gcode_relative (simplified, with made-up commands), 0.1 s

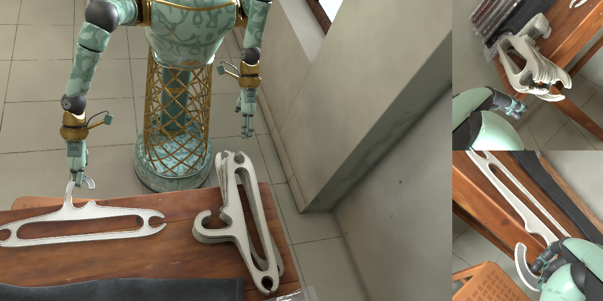R 469 -339 -3, 0 0 -100, 99 -17 0, 32, tips 13 9 91, 13 69 92, 5 37 62. L 378 113 63, 0 0 -100, -100 0 0, 81, tips 13 10 103, 18 -89 104, 3 -89 105. Camera 995 -214 847, -53 26 -80, 22 96 17

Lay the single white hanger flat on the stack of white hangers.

T1 G91 G1 X2.4 Y0.5 Z3.9 A0.0 B0.0 C0.0 S31.7
